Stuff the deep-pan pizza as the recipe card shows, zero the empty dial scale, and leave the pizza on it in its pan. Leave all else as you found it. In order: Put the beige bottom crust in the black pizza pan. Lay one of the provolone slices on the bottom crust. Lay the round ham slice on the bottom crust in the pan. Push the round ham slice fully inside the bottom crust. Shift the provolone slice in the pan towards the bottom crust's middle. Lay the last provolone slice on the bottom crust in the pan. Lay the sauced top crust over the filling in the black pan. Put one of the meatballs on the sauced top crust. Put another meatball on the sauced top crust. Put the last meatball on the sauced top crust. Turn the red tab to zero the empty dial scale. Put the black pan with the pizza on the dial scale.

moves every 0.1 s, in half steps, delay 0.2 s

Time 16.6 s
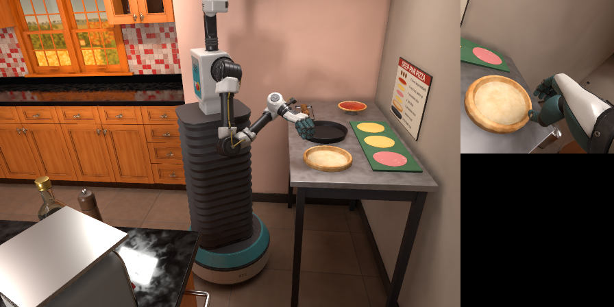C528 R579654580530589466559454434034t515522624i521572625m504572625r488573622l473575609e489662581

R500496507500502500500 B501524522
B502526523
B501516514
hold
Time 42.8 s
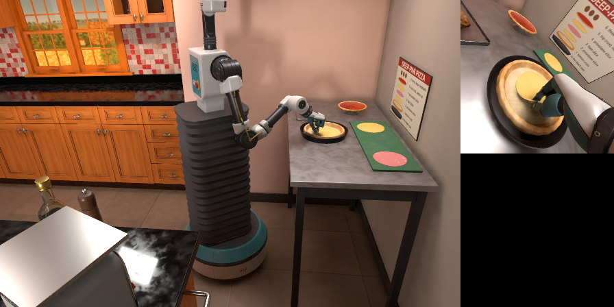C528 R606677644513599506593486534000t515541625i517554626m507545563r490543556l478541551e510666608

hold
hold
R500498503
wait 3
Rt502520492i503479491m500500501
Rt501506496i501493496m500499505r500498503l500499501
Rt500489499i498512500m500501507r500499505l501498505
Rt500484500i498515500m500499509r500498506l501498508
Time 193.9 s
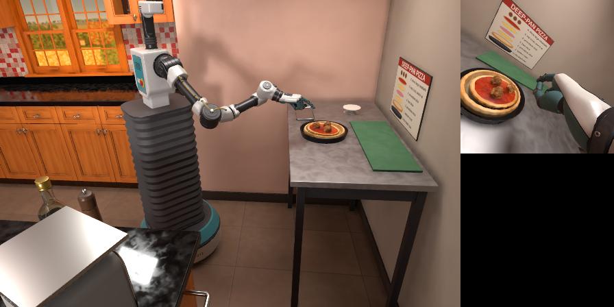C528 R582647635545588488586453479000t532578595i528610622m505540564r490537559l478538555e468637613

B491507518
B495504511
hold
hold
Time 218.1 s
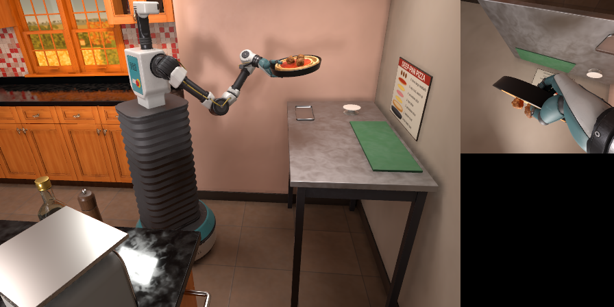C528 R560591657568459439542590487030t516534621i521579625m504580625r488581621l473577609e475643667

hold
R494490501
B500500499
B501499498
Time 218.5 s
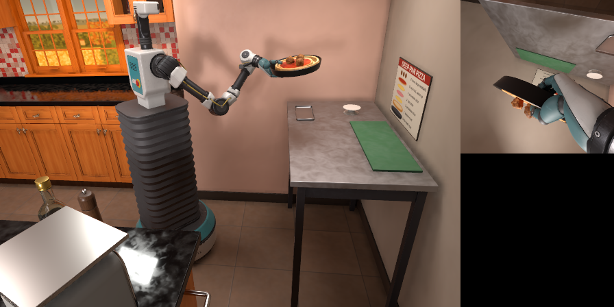C528 R560591657569459440542590486030t516534621i521579625m504580625r488580621l473576609e475643667

B502498496
B503497495
B503497493
B504496492
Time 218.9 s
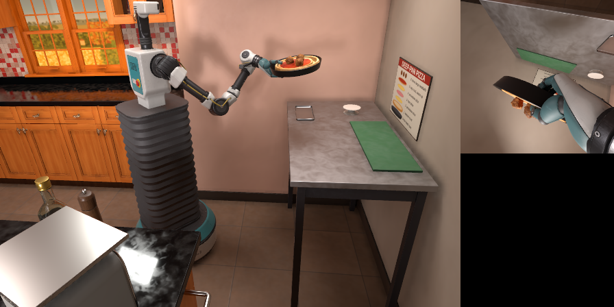C528 R561591656568459439542590486030t516534621i521579625m504580625r488580621l473576609e475643666

B504496491
B505495490
B505494488
B506494487
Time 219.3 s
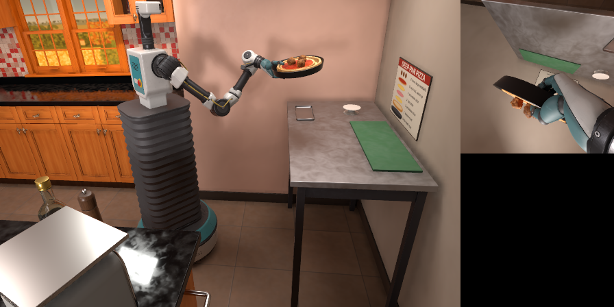C528 R562591651566459438541590485030t516535621i521579625m504580625r488580621l473576609e477643664

Rt499509498i500478495r500495500l500496500 B506494487
R496490499497502493500 B507493486
B507493485
B507493484
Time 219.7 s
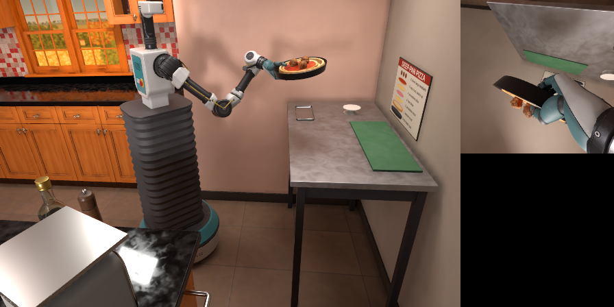C528 R564591643564459435541590483030t515535621i521579625m504580625r488580621l473576609e479643660

B507493484
B507492484
B507492484
B508493484
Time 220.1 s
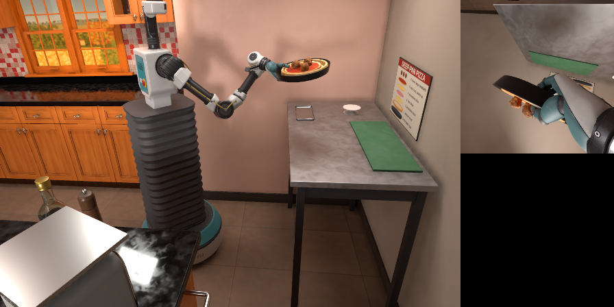C528 R566591634560459431540590481030t515535621i522579625m504580625r488580622l473576609e482643655

B508493484
B507493485
B506493486
Rt502509498 B506493486
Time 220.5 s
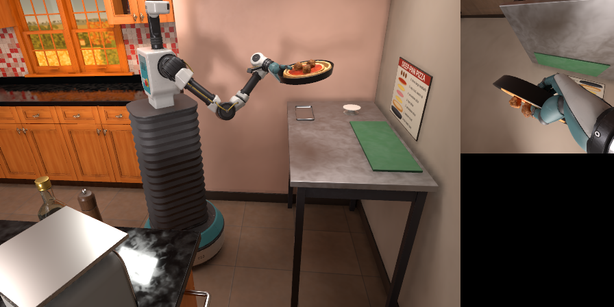C528 R567591625557459429539590479030t515535621i522579625m504580625r488580622l473576609e484643649

B506493486
B506494487
B506495489
B505496490
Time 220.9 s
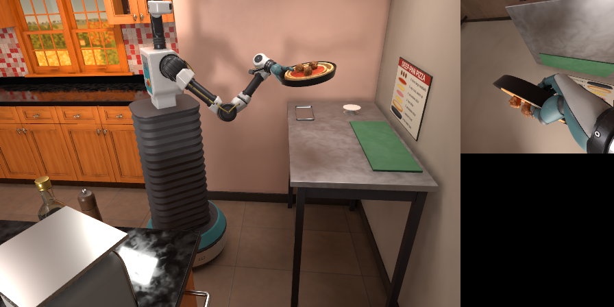C528 R568591616553459426538590478029t515535621i522579625m504580625r488580622l473575609e486643644

B504496491
B503496492
B503497494
B502498495
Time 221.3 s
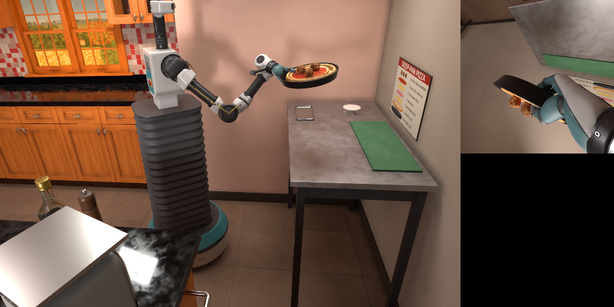C528 R569591611551459425537590476029t515535621i522579625m504580625r488580622l473575609e488643641

B502498497
hold
B500500499
B500500498
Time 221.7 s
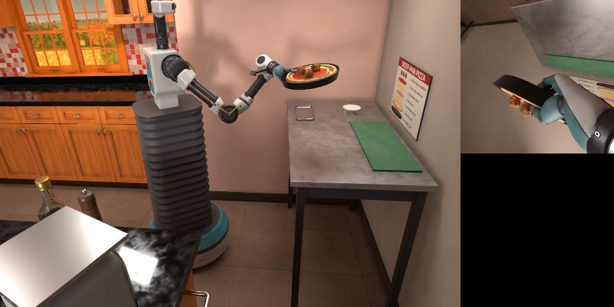C528 R569591608550459424537590476029t516535621i522579625m504580625r488580622l473575609e488643639

B501499497
B502498496
B503497494
B504496493
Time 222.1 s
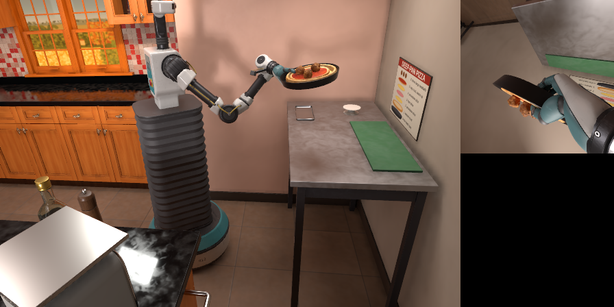C528 R568591607550459424537590476029t516535621i522579625m504580625r488580622l473575609e488643638

B504496492
B504496490
B505495489
B506494488
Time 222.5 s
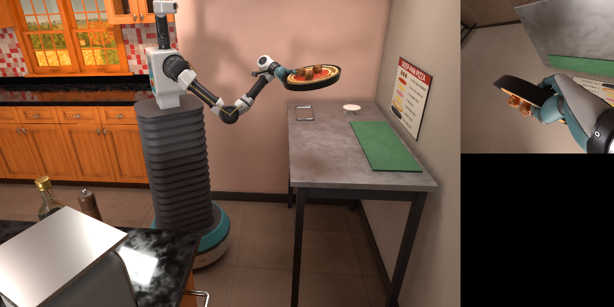C528 R569591602548459422536590475029t516535621i522579625m504580625r488580622l473575609e489643636

B506494487
B506493486
B507493485
B507493484
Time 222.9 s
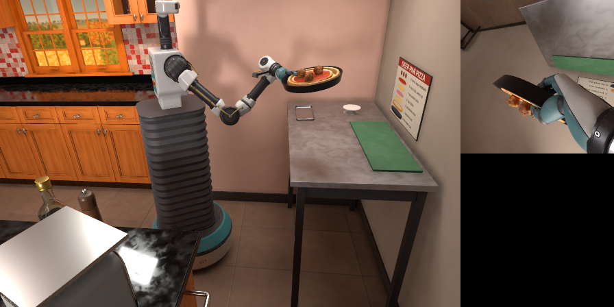C528 R569591594545459421535590473029t516535621i522579625m504580625r488580622l473575609e490643631

B507493484
B508492484
B508492484
B507492484
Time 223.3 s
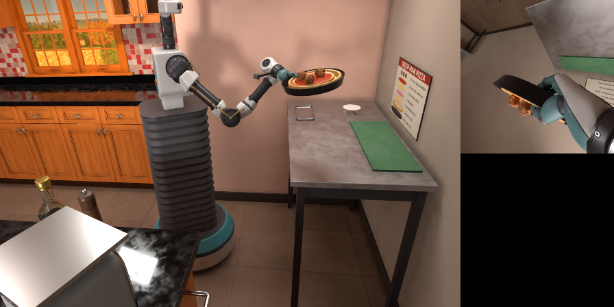C528 R568591585541459419534590472029t516535621i522579625m504580625r488580622l473575609e492643626

B507493484
B507493485
B507493485
B507493486
